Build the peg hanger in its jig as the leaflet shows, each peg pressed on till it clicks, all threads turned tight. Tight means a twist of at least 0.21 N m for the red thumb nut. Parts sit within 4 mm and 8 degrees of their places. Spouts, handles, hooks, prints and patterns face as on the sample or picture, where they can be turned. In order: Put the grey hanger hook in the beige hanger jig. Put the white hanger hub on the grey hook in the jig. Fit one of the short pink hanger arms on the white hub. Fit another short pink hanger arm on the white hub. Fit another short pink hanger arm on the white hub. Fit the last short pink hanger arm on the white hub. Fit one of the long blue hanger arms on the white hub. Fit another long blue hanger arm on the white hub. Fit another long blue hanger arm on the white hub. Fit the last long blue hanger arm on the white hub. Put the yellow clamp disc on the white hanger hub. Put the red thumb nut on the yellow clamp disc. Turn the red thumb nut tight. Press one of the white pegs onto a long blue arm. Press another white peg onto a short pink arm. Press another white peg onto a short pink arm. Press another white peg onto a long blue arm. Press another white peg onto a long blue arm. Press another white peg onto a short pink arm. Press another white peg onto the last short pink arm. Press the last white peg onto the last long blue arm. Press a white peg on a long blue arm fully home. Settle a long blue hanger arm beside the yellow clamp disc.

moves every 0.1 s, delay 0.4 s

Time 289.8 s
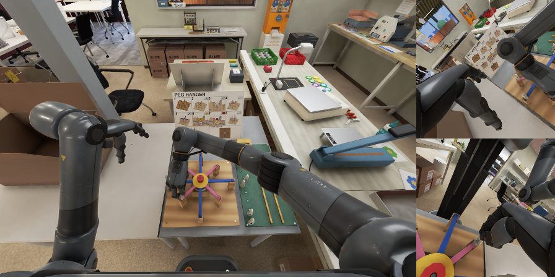C549 R473651312498598478476478405000t516539623i524548623m506558626r486543556e544589301 L437602333500600500466500406096t517513622i529394623m506393625r482393621e419619252 E500549

R500502500t500501500i500501500m500499500
Rt500499500m500501500
Rt500499500i500502500m500502500
Rt500499499i500502500m500502499
R500500500t500498499i500503500m500502499
R500492499t500491500i501513501m500507499r500498504
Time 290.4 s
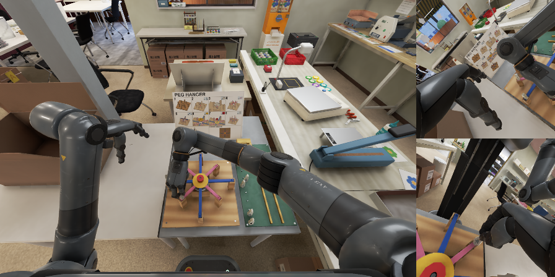C549 R473651312498598478476478405000t516538623i524548623m506559626r486543556e544589301 L437602333500600500466500406096t517513622i529394623m506393625r482393621e419619252 E500549

R502483501500501500500t500490501i501515501m500507499r500499505
R510477507500503500500t500494501i501511501m500503499r500500507
R519478515500506500500r500499506
R530488523500517500500r500499505
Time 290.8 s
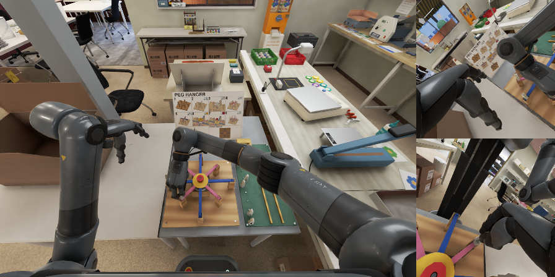C549 R473651312498598478476479405004t516536623i524551623m506562626r486543556e544589301 L437602333500600500466500406096t517513622i529394623m506393625r482393621e419619251 E500549

R536499527500530500500m500499500r500498504
R538506527500538500500m500499500
R537507525501541500500t501503500i500498500m500497500
R535509524501542500500t501506499m500497499
